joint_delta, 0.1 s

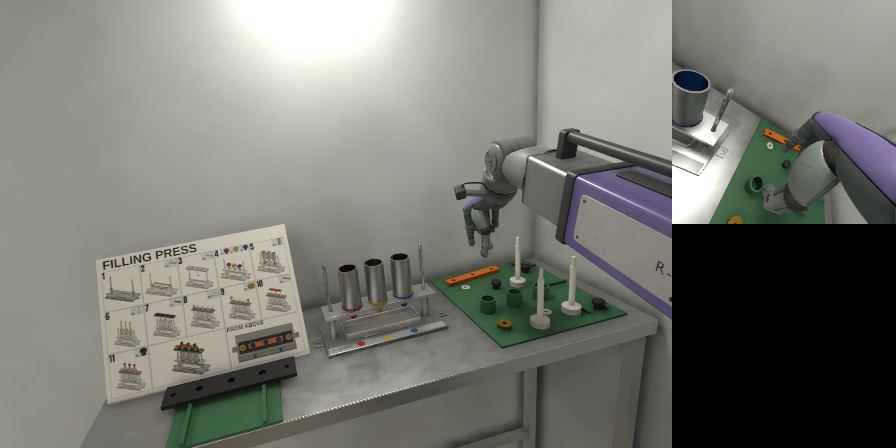R joints 4 100 75 -1 -63 3, 709 -29 1045, 0 1 -100, 99 -11 0, 28, tips 15 14 122, 16 77 123, 6 36 87, -9 31 79, -18 32 70. Torso joints 650. Base. Camera 8 356 1366, 95 -12 -29, -16 -98 -14

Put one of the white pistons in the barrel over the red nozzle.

R552498488499501492492t500505500i500493500m500500500r500500499l500500500 B500500500
